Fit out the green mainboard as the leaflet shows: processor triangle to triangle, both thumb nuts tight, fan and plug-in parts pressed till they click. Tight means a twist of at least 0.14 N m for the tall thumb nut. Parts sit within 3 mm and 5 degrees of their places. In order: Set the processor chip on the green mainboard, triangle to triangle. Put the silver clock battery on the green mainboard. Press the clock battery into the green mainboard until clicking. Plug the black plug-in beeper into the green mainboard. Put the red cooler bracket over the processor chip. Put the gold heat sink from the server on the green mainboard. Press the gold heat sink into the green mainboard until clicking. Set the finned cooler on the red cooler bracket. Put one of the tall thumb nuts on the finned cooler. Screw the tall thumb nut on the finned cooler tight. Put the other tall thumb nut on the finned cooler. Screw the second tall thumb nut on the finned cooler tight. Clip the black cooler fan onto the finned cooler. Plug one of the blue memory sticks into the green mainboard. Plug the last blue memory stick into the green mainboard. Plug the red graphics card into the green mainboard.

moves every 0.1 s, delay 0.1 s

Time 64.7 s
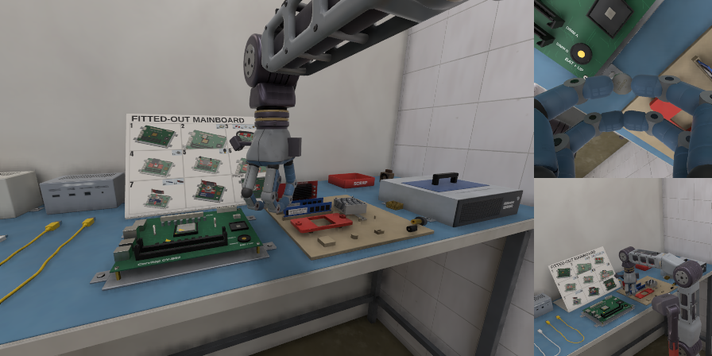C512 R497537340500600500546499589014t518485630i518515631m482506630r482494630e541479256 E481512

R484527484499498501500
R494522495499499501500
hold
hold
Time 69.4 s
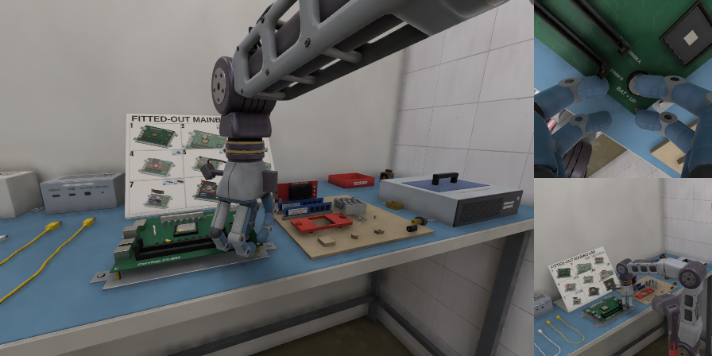C512 R491546333500600502540498592023t518481630i518520634m482519631r482481630e544480252 E481512

R521476504506473494500i500500499
R526486505507466492500i500499496
R527492506508463490500i500499496
R528495506507463488500
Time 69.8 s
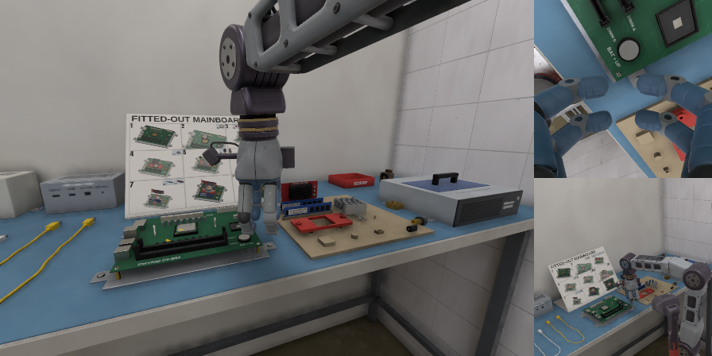C512 R500539335506599513498487599023t518481630i518519631m482519631r482481630e547480246 E481512

R528496505506463486500
R527496505504464484500
R527497506503465482500
R527497507501466481500
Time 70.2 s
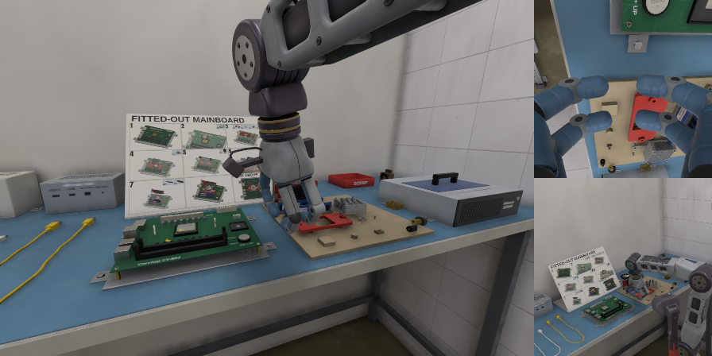C512 R511537338516595525447487584022t518481630i518519631m482519631r482481630e551482241 E481512

R527497506500466480500
R526496505498467478500
R526496505496468477500
R526497506494469476500
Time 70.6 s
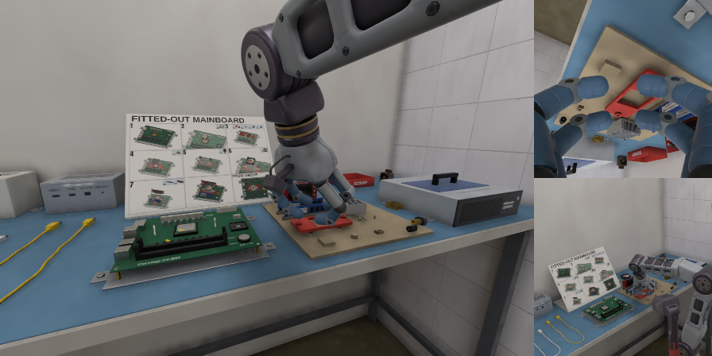C512 R523535340529589534414509551022t518481630i518519631m482519631r482481630e553482236 E481512

R526497506492470476500
R526497506490472475500
R525497507489473474500
R525497507487473474500
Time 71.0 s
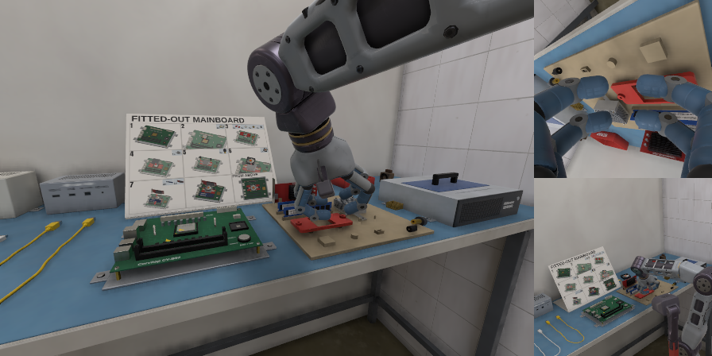C512 R533534343544581538410543511022t518481630i518519631m482519631r482481630e552483236 E481512

R525497506485474474500
R526497506483476474500
R525497506482477474500
R525497506481478474500
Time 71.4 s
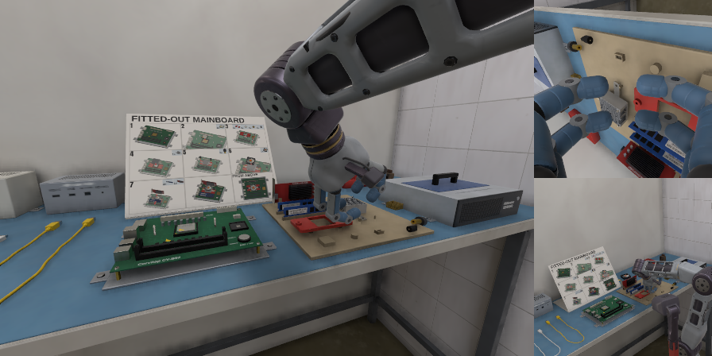C512 R544533346558572539434569470022t518481630i518519631m482519631r482481630e551482237 E481512

R525497506479480474500
R525497506477481474500
R525497507476482474500
R524497506475483475500
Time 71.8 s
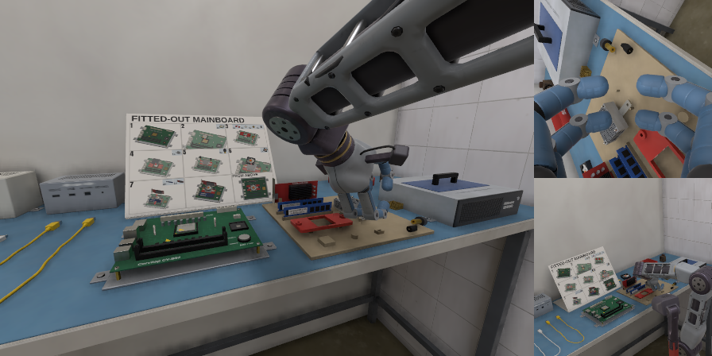C512 R555531349571560537473571435022t518481630i518519631m482519631r482481630e548482239 E481512

R524498507473485476500
R524498506472486476500
R524498506471487477500
R524499506470488477500
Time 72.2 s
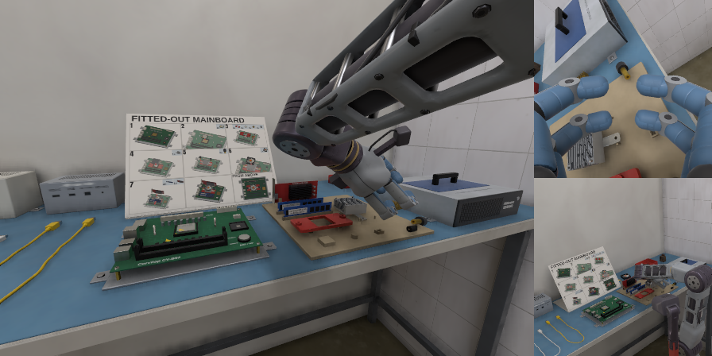C512 R565530351582548532509543410022t518481630i518519631m482519631r482481630e545481243 E481512

R525501507470489478500
R521508506473491481500
R515519504481494487500
R508520502489497492500
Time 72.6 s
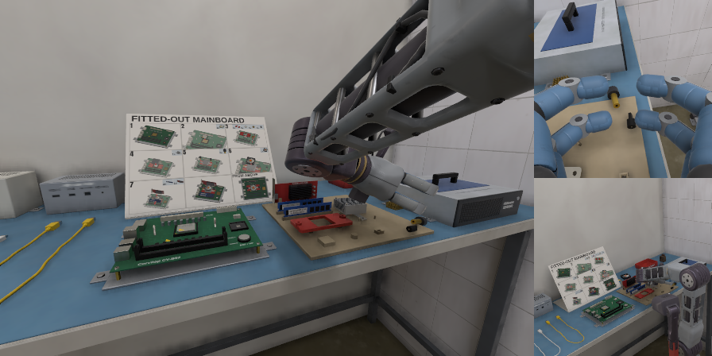C512 R573533353589537527527505404022t518481630i518519631m482519631r482481630e542480249 E481512

R503512501
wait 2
R500500500
Rm500492503r500508503
hold
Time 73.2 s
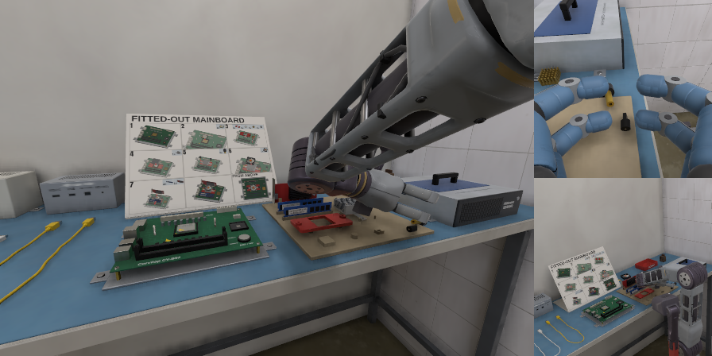C512 R574536354590535527528500404022t518481630i518519631m482519631r482481630e541480251 E481512

Rm500492503r500508503
Rm500494503r500507503
Rm500497503r500504503
Rm500500504r500501504
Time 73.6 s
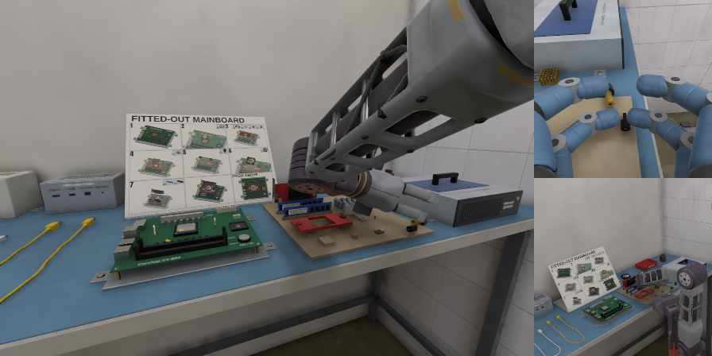C512 R574536354590535527528500404022t518481630i518519631m482510636r482490635e541480251 E481512

Rm500502504r500498504
Rm500504505r500496505
Rm500504505r500495505
Rm500505504r500495504
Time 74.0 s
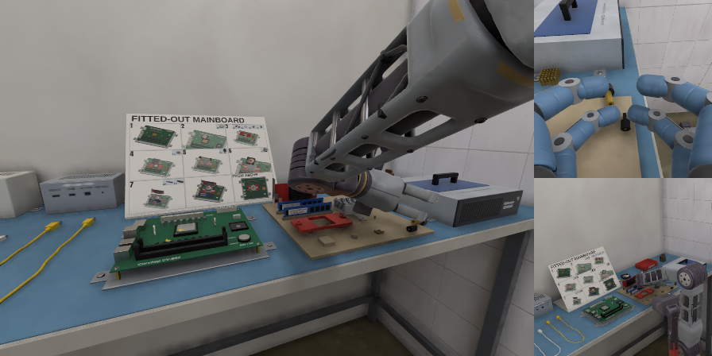C512 R574536354590535527528500404022t518481630i518519631m482513642r482487641e541480251 E481512

Rm500505504r500495504
Rm500505503r500495504
Rr500496503
Rm500502501
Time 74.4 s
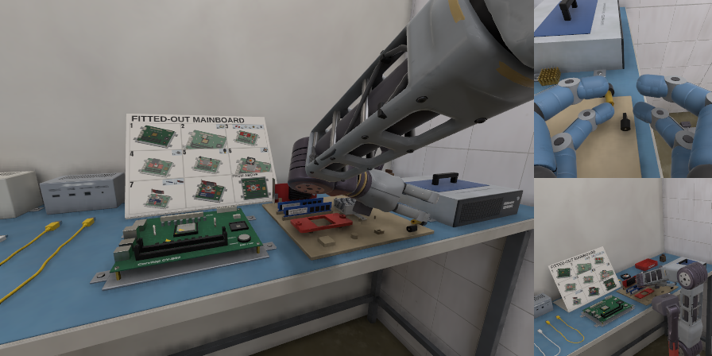C512 R574536354590535527528500404022t518481630i518519631m482519646r482481646e541480251 E481512

R500505499499498500500
R499513498499496500500
R499518498500495500500
R500518499
